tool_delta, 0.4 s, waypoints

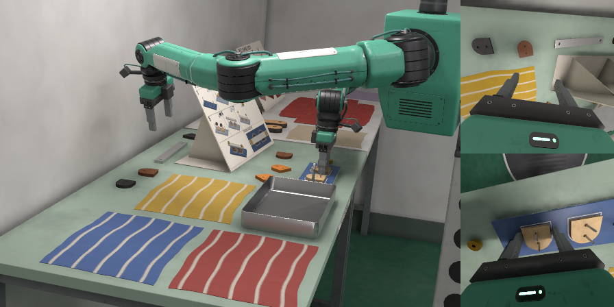R 325 587 2043, 0 100 0, -29 0 -96, 65. L -172 441 1938, 12 95 29, 43 -31 85, 77. Base. Camera 614, 2 26 96, 100 -6 0

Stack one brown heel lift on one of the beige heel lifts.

R500500492501499499500 L502498508503500498497 B500500500
